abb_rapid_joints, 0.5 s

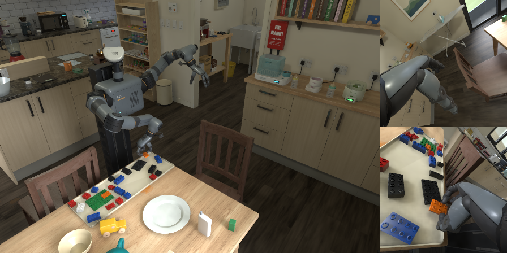R joints 84 35 -100 124 96 -97 -143, 334 -76 46, 0 0 -100, -36 -93 0, 14, tips 17 24 108, 26 66 110, 6 45 64, -13 42 57. L joints 97 125 -70 115 -80 79 -151, 432 379 432, 1 0 -100, -97 -26 -1, 96, tips 17 13 122, 29 -106 123, 6 -107 125, -18 -107 121. Torso joints 605. Base. Camera 1450 -944 1106, -54 66 -52, 77 64 0
T_ROB_R: MoveAbsJ [84.2,35.1,-99.8,124.1,96.4,-96.8,-143.3], vmax, fine, tool0;
T_ROB_R: g_MoveTo 14.2;
T_ROB_R: Set_thumb [17.3,24.4,108.2];
T_ROB_R: Set_index [25.6,65.7,109.9];
T_ROB_R: Set_middle [5.6,44.6,63.6];
T_ROB_R: Set_ring [-13.5,41.9,57.0];
T_ROB_L: MoveAbsJ [97.1,125.2,-69.9,114.9,-80.4,78.6,-150.9], vmax, fine, tool0;
T_ROB_L: g_MoveTo 96.0;
T_ROB_L: Set_thumb [16.9,12.6,122.0];
T_ROB_L: Set_index [29.1,-106.0,123.5];
T_ROB_L: Set_middle [5.6,-106.9,124.6];
T_ROB_L: Set_ring [-18.0,-107.0,121.0];
Set_torso [605.0];
Set_base [0.0,0.0,0.0];

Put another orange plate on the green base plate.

T_ROB_R: MoveAbsJ [81.3,56.4,-102.3,127.6,97.2,-92.1,-143.4], vmax, fine, tool0;
T_ROB_R: g_MoveTo 0.0;
T_ROB_R: Set_thumb [17.7,29.2,106.3];
T_ROB_R: Set_index [25.6,57.6,106.6];
T_ROB_R: Set_ring [-13.4,42.3,56.5];
T_ROB_L: MoveAbsJ [96.9,125.5,-70.2,115.3,-80.5,78.1,-150.8], vmax, fine, tool0;
Set_torso [607.9];
